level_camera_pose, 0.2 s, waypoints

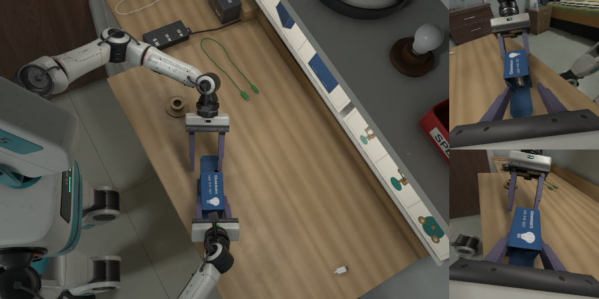R 96 1345 379, -3 65 76, 100 0 4, 68. L 76 1334 485, 3 64 -77, -100 0 -3, 73. Base. Camera 1373, 9 92 38, 100 -10 0
R524836345497565576600500504068 L519833371503564423400500497073 B500500500

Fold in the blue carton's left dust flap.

R524837345497565576600500503062 L516834367502564423400500497072
